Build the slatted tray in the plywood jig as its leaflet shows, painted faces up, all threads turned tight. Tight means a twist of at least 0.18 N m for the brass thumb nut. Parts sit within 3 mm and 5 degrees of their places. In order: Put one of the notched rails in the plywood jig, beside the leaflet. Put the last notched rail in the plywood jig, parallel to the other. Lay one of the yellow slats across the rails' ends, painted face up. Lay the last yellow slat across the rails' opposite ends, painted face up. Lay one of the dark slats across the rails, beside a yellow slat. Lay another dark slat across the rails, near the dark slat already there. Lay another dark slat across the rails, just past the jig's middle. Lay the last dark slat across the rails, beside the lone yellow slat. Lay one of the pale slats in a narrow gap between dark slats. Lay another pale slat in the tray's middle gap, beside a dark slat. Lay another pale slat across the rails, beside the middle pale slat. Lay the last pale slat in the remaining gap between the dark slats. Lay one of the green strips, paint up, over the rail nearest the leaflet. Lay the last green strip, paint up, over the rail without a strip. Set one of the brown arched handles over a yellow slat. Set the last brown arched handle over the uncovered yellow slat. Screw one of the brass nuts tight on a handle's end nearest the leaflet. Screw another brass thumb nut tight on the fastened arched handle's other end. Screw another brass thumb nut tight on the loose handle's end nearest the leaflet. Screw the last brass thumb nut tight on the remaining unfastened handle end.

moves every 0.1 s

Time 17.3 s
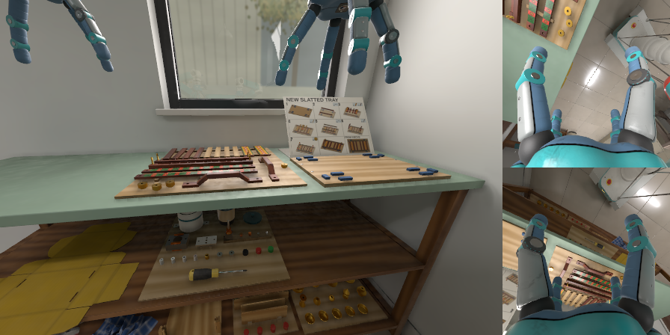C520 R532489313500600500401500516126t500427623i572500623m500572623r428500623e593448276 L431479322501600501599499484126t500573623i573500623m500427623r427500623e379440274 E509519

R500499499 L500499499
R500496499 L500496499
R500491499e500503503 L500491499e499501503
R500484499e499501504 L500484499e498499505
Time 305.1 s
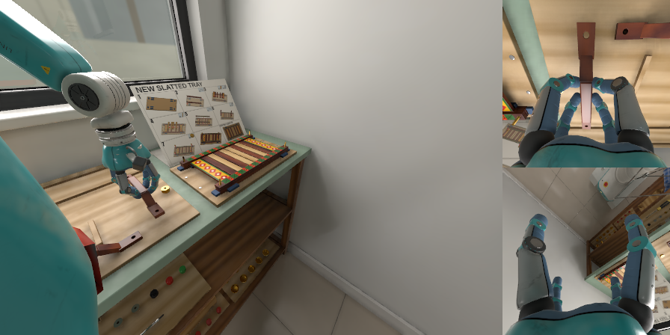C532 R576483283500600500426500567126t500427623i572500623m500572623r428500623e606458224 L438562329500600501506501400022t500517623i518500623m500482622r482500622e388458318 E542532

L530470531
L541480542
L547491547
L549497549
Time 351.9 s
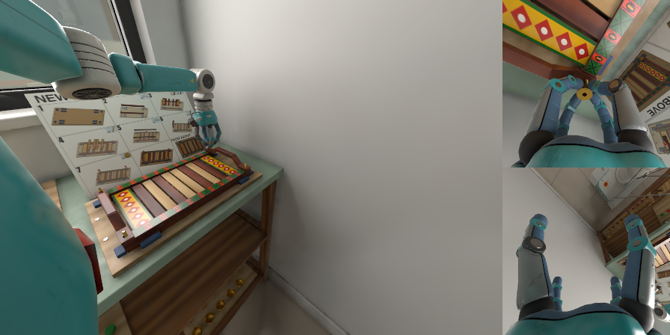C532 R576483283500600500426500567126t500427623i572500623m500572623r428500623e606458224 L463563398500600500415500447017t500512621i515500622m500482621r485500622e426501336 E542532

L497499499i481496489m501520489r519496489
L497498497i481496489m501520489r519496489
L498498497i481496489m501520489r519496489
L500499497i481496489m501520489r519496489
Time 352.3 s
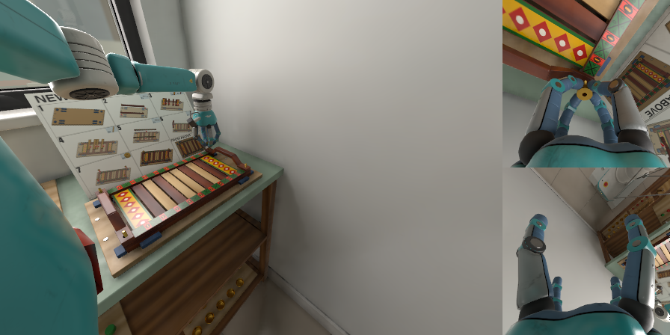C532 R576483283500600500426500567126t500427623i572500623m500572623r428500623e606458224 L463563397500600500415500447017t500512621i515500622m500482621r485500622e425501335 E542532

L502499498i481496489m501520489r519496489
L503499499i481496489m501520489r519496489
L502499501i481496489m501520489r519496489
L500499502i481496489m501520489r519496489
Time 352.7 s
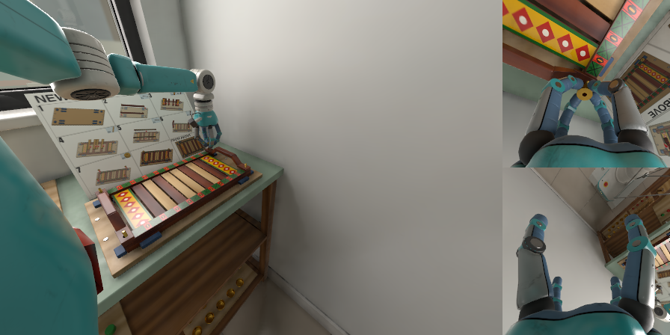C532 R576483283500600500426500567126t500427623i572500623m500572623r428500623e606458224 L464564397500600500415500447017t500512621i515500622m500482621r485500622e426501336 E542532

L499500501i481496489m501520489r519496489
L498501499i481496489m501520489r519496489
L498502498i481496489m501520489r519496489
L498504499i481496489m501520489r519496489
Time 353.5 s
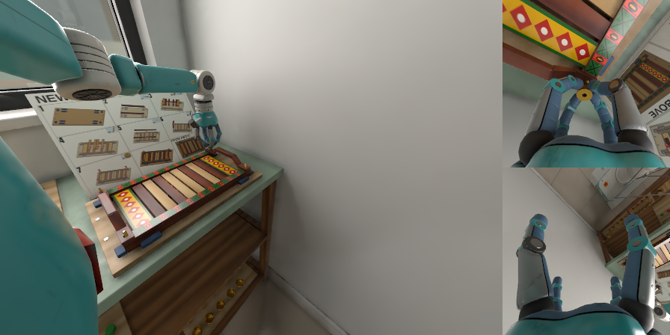C532 R576483283500600500426500567126t500427623i572500623m500572623r428500623e606458224 L464564398500600501415500447017t500512621i515500622m500482621r485500622e426501336 E542532

Li481496490m501519490r519496490
Li481496489m501520489r519496489
L499500499i481496489m501520489r519496489
Li481496489m501520489r519496489
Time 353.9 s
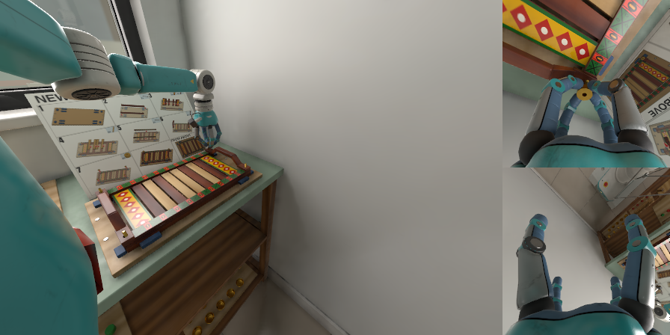C532 R576483283500600500426500567126t500427623i572500623m500572623r428500623e606458224 L464564398500600501415501447017t500512621i515500622m500482621r485500622e426501336 E542532

Li481496489m501520489r519496489
L498500498i481496489m501520489r519496489
L497498497499499501500i481496489m501520489r519496489
L497496497i481496489m501520489r519496489
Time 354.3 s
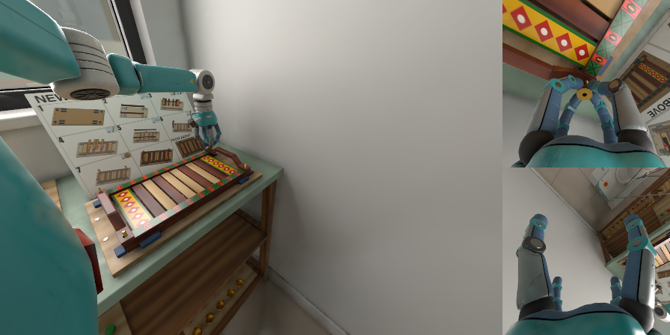C532 R576483283500600500426500567126t500427623i572500623m500572623r428500623e606458224 L463564397500600500415500447017t500512621i515500622m500482621r485500622e425501336 E542532

L498493498499500500500i481496489m501520489r519496489
L499492499i481496489m501520489r519496489
Li481496489m501520489r519496489
Li481496489m501520489r519496489
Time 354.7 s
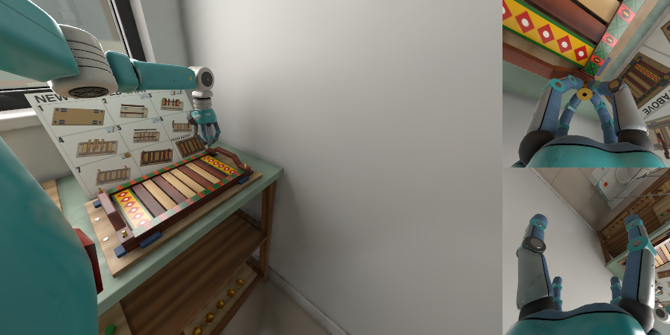C532 R576483283500600500426500567126t500427623i572500623m500572623r428500623e606458224 L463562397500600499415499447017t500512621i515500622m500482621r485500622e425500336 E542532

Li481496489m501520489r519496489
Li481496489m501520489r519496489
L499498500i481495489m501520489r519496489
L500499501i481495489m501520489r519496489
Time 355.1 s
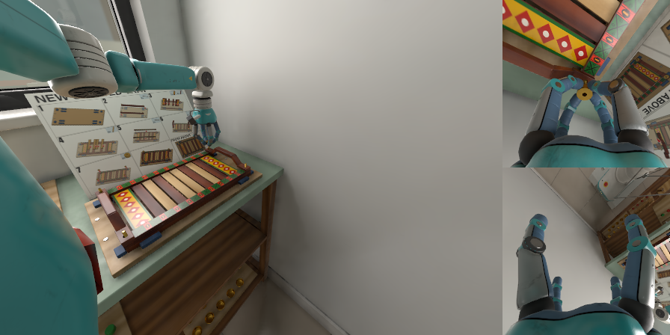C532 R576483283500600500426500567126t500427623i572500623m500572623r428500623e606458224 L463562397500600499415499447017t500512621i515500622m500482621r485500622e425500336 E542532

L500501503i481495489m501520489r519495489
L501503503i481495489m501520489r519495489
L501503503i481495489m501520489r519495489
Li481495489m501520489r519495489
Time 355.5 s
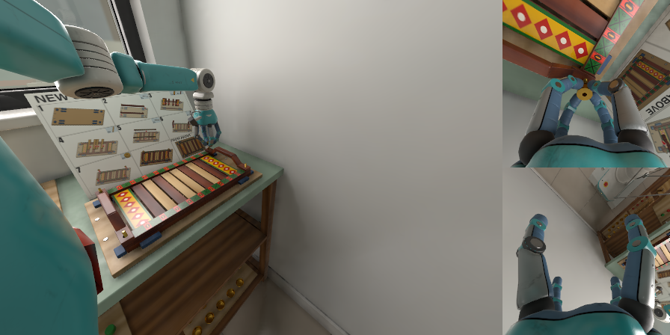C532 R576483283500600500426500567126t500427623i572500623m500572623r428500623e606458224 L463563398500600499415499447017t500512621i515500622m500482621r485500622e427501336 E542532

L497499500i481495489m501520489r519495489
L496499499i481495489m501520489r519495489
L497499497i481495489m501520489r519495489
L499499496i481495489m501520489r519495489
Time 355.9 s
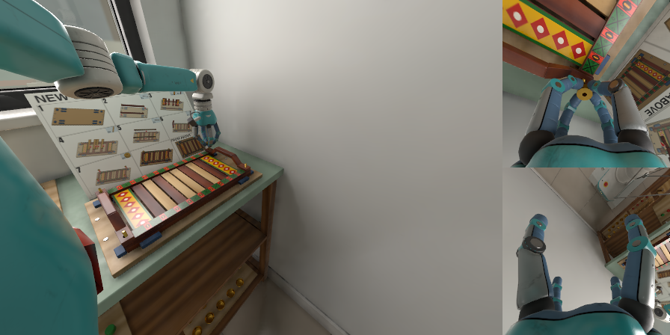C532 R576483283500600500426500567126t500427623i572500623m500572623r428500623e606458224 L462564398500600499415499447017t500512621i515500622m500482621r485500622e427501336 E542532

L501499496i481495489m501520489r519495489
L502499498i481495489m501520489r519495489
L503499500i481495489m501520489r519495489
L502499502i481495489m501520489r519495489
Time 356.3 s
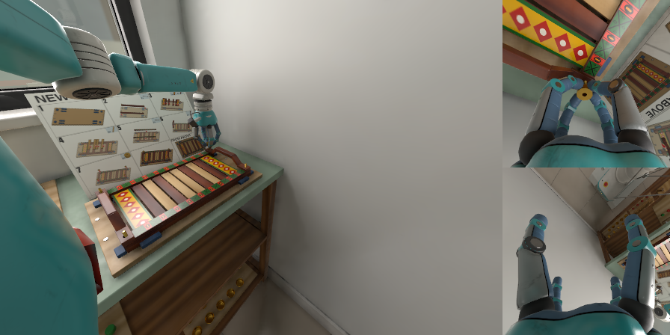C532 R576483283500600500426500567126t500427623i572500623m500572623r428500623e606458224 L463564398500600499415499447017t500512621i515500622m500482621r485500622e427501336 E542532

L501499503i481495489m501520489r519495489
L499500501i481495489m501520489r519495489
L497501499i481495489m501520489r519495489
L497502497i481495489m501520489r519495489
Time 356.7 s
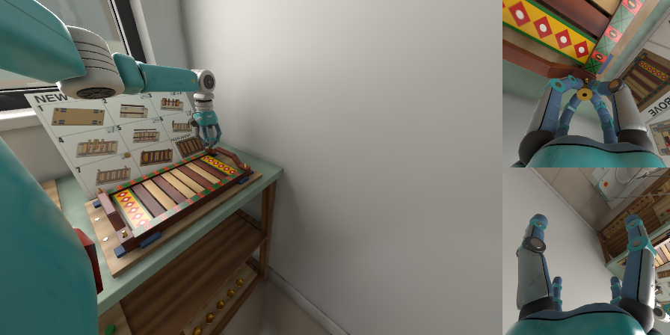C532 R576483283500600500426500567126t500427623i572500623m500572623r428500623e606458224 L463564399500600499415500447017t500512621i515500622m500482621r485500622e428501336 E542532

L497504497i481495490m501519490r519495489
L497504498i481495490m501519490r519495489
Lt500489494i481495490m501519490r519495489
L499499499500500500500i481495490m501519490r519495489
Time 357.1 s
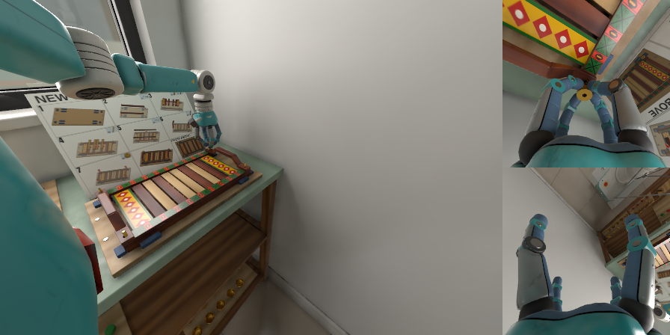C532 R576483283500600500426500567126t500427623i572500623m500572623r428500623e606458224 L463564399500600500415500447017t500512621i515500622m500481621r485500622e427501336 E542532

L498499498i481495490m501519490r519495489
Li481495490m501521489r519495489
Li481495489m501520489r519495489
Li481495489m501520489r519495489
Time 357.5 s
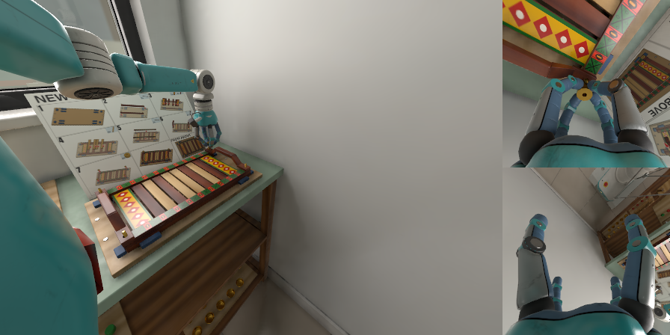C532 R576483283500600500426500567126t500427623i572500623m500572623r428500623e606458224 L463564398500600500415500447017t500512621i515500622m500482621r485500622e427501336 E542532

L498500499i481495489m501520489r519495489
L497499498499500501500i481495489m501520489r519495489
L495497497499500502500i481495489m501520489r519495489
L494496496499500502500i481495490m501520490r519495489
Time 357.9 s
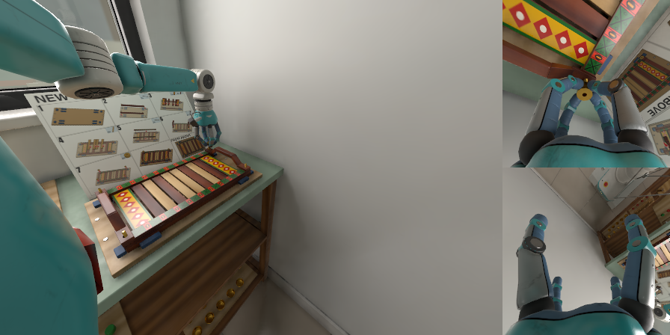C532 R576483283500600500426500567126t500427623i572500623m500572623r428500623e606458224 L463564398500600499415500447017t500512621i515500622m500482621r485500622e427501336 E542532

L496493498i481495489m501521488r519495488
L500492499i481495489m501521488r519495489
L501494500i481495489m501521488r519495489
Li481495489m501521488r519495489
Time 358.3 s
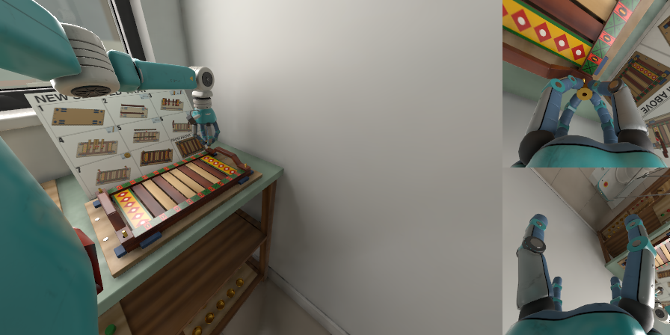C532 R576483283500600500426500567126t500427623i572500623m500572623r428500623e606458224 L462562398498600499415498447017t500512622i515500622m500482621r485500622e426500336 E542532

Li481495489m501521488r519495489
Li481495489m501521488r519495489
L500499498i481495489m501521488r519495489
L500500497i481495489m501521488r519495489
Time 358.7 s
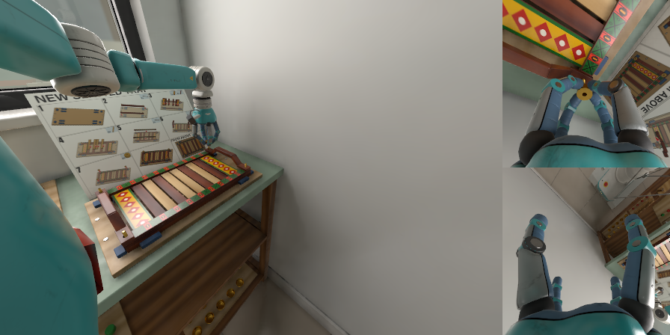C532 R576483283500600500426500567126t500427623i572500623m500572623r428500623e606458224 L462562397498600499415498447017t500512622i515500622m500482621r485500622e426500336 E542532

L500502496i481495489m501521488r519495489
L501502497i481495489m501521488r519495489
L501503499i481495489m501521488r519495489
Li481495489m501521488r519495489
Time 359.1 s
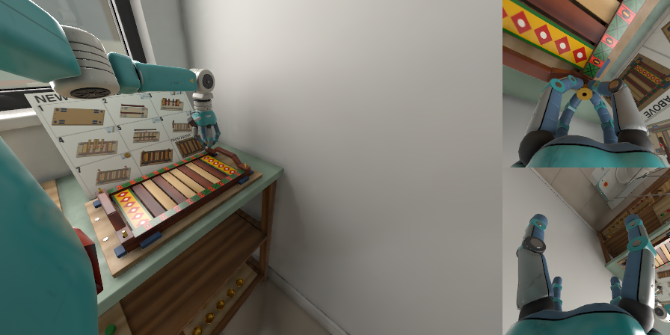C532 R576483283500600500426500567126t500427623i572500623m500572623r428500623e606458224 L462564397498600498415498447017t500512622i515500622m500482621r485500622e426501336 E542532

L499500500i481495488m501521488r519495489
L498499499i481495488m501521488r519495489
L498499498i481495489m501521488r519495489
L499498497i481495489m501521488r519495489
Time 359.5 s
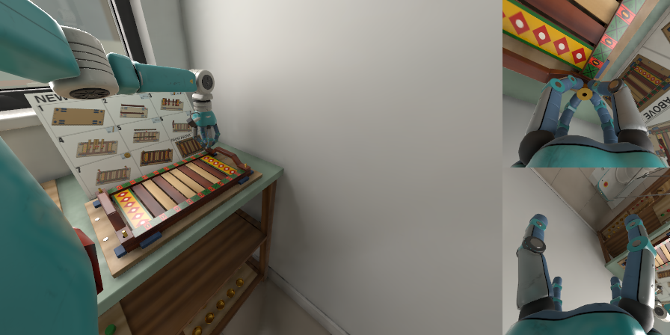C532 R576483283500600500426500567126t500427623i572500623m500572623r428500623e606458224 L462564397498600499415498447017t500512622i515500622m500482621r485500622e425501336 E542532

L500498497i481495489m501521488r519495489
L501499498i481495489m501521488r519495489
L501499500i481495489m501521488r519495489
L501499501i481494489m501521488r519495489
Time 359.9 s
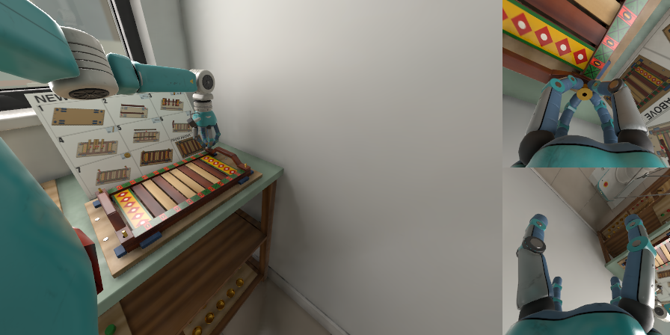C532 R576483283500600500426500567126t500427623i572500623m500572623r428500623e606458224 L463564396498600499415498447017t500512622i515500622m500482621r485500622e425501335 E542532

L500499501i481494489m501521488r519495489
L499500500i481494489m501521488r519494489
L498501499i481494489m501521488r519494489
L498502499i481494489m501521488r519494489
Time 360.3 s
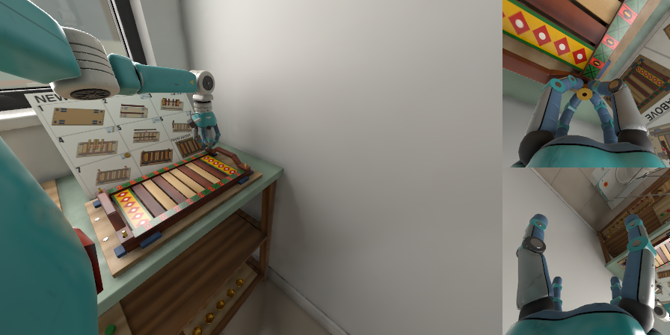C532 R576483283500600500426500567126t500427623i572500623m500572623r428500623e606458224 L462565397498600499415498447017t500512622i515500622m500482621r485500622e426501336 E542532

L499502499i481494489m501521488r519494489
L500501499i481494489m501521488r519494489
Li481494489m501521488r519494489
Li481494489m501521488r519494489
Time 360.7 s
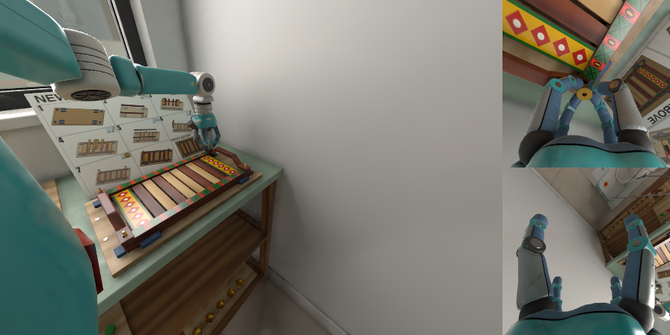C532 R576483283500600500426500567126t500427623i572500623m500572623r428500623e606458224 L463566396498600499415498447017t500512622i515500622m500482621r485500622e426502335 E542532

L499498499i481494489m501520488r519494489
Li481494489m501520488r519494489
Li481494489m501520489r519494489
L499499499i481494489m501520489r519494489
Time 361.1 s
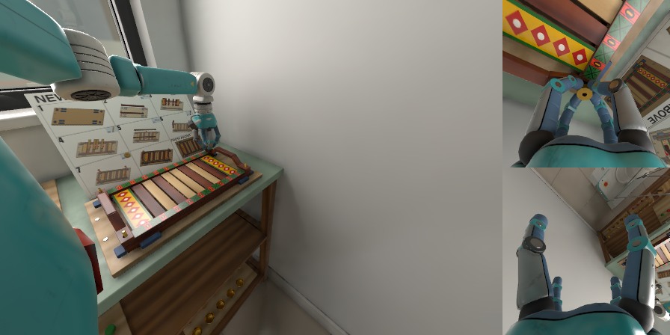C532 R576483283500600500426500567126t500427623i572500623m500572623r428500623e606458224 L462566396498600499415498447017t500512622i515500622m500482621r485500622e426502335 E542532

Li481494489m501520489r519494489
L499500499i481494489m501519489r518494489
Li481494489m501519490r518494489
L499498499i481494490m501519490r518494490
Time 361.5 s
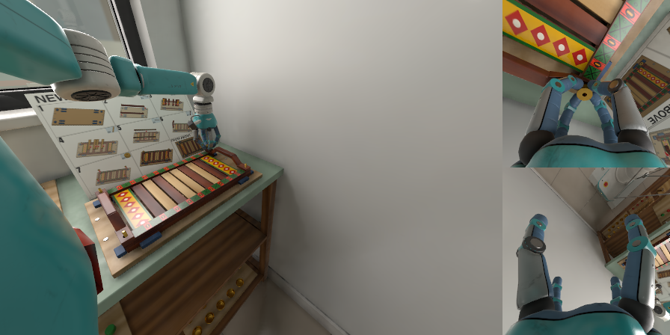C532 R576483283500600500426500567126t500427623i572500623m500572623r428500623e606458224 L462566397498600499415498447017t500512621i515500622m500482621r485500622e426502335 E542532

Li481494489m501520489r519494489
Li481494489m501520489r519494489
Li481494489m501520489r518494489
Li481494489m501520489r518494489
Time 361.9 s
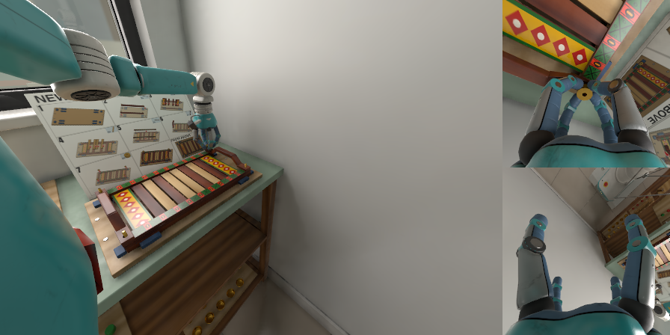C532 R576483283500600500426500567126t500427623i572500623m500572623r428500623e606458224 L462566396498600499415498447017t500512621i515500622m500482621r485500622e426502335 E542532

Li481494489m501520489r518494489
L499499499500502500500i481494490m501520490r518494490
L499499500500511500500i481494490m501520490r518494490
L499499500499524500500i481494489m501520489r518494490
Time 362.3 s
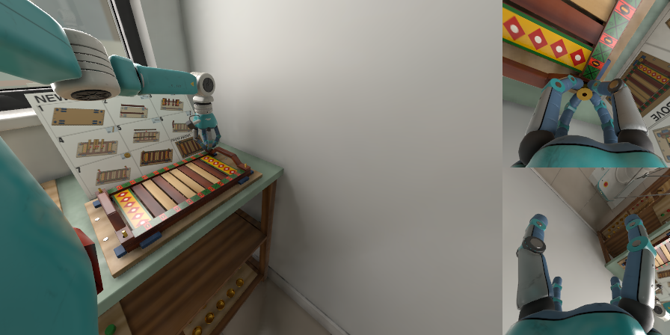C532 R576483283500600500426500567126t500427623i572500623m500572623r428500623e606458224 L462566397498600499410498457017t500512621i515500622m500482621r485500622e426501336 E542532

L499499500499539500500i481494489m501521488r518494490
L499499501500551499500i481494489m501520489r518494490
L499499501500557499500i481494489m501520489r518494490
L499499501499558500500i481494489m501520489r518494490
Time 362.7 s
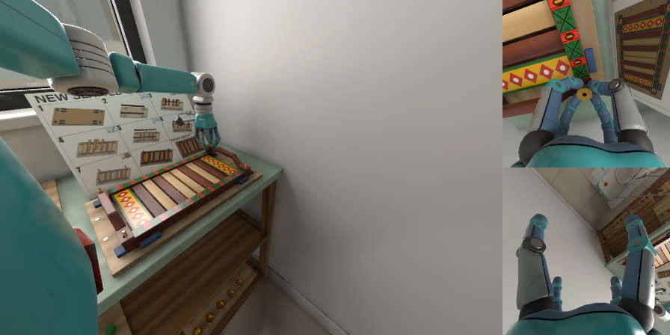C532 R576483283500600500426500567126t500427623i572500623m500572623r428500623e606458224 L462566397498600500405498530017t500512621i515500622m500482621r485500622e426500336 E542532

L500499501499557500500t500489493i481494489m501520489r518494490
L500499501500557499500i481494489m501520489r518494490
L500498500500558499500i481494489m501520489r518494490
L500499500499558500500i481494489m501520489r518494490
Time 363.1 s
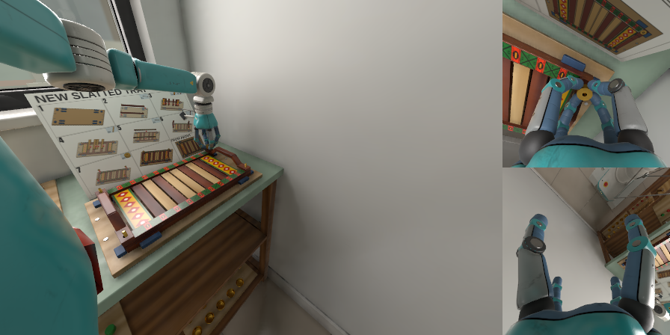C532 R576483283500600500426500567126t500427623i572500623m500572623r428500623e606458224 L463566398499600502459498591017t500512621i515500622m500482621r485500622e425498337 E542532

L500499500499558500500i481494489m501521488r518494489
L500498500500558499500i481494490m501520489r518494490
L500499500500557499500i481494490m501520489r518494490
L500499499500557500500i481494490m501520489r518494490
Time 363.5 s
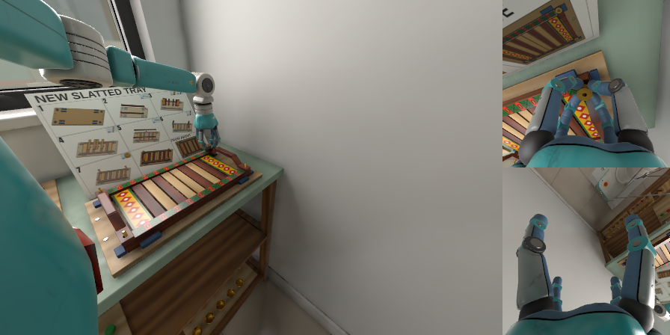C532 R576483283500600500426500567126t500427623i572500623m500572623r428500623e606458224 L463566398500600502541498591017t500512621i515500622m500482621r485500622e424497337 E542532

L501499499499558500500i481494490m501520489r519494490e501500500
L500499499499558500500i481494489m501521488r518494490
L500499498499558499500i481494489m501521489r519494490
L500499498500558499500i481494489m501521488r519494489
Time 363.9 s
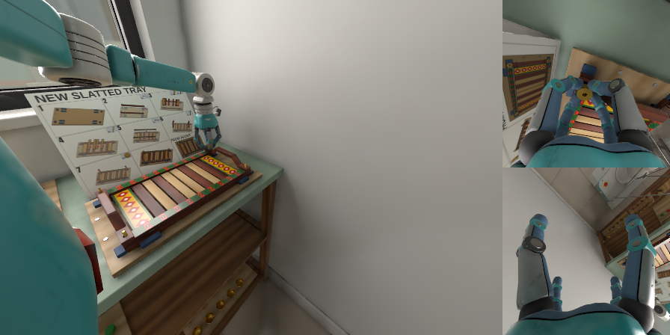C532 R576483283500600500426500567126t500427623i572500623m500572623r428500623e606458224 L464566397502600501596498529017t500512621i515500622m500482621r485500622e424496337 E542532

L500499498500557499500i481494489m501521488r519494489
L499499498499557499500i481494489m501520488r519494489
L499499498499558500500i481494489m501520489r519494490
L499499498500558500500i481494489m501521488r519494489
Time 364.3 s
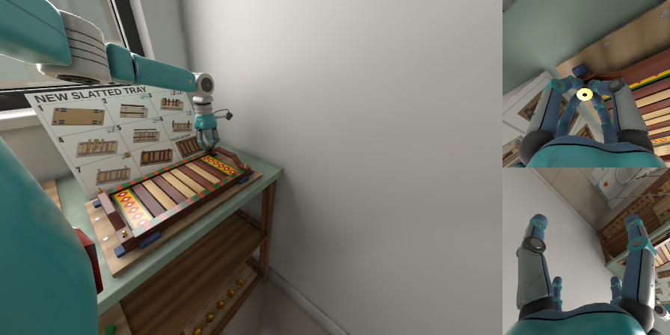C532 R576483283500600500426500567126t500427623i572500623m500572623r428500623e606458224 L464566396502600500585498448017t500512621i515500622m500482621r485500622e424495337 E542532

L498499498500558499500i481494489m501520489r519494489
L498499499499557499500i481494489m501520489r519494489
L498499499499557500500i481494489m501520489r519494489
L498499499499558500500i481494489m501521488r519494489
